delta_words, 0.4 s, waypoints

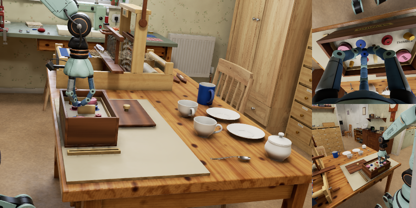R -216 400 1141, 2 100 -2, 38 1 92, 15, tips 0 -14 146, 14 8 146, -14 8 146. Base. Camera 524, 4 31 95, 99 -12 0

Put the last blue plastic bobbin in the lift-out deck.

R right 4 down 21 near 10 tipaway 0 close 15t500510495i487492493m514493493 B500500500
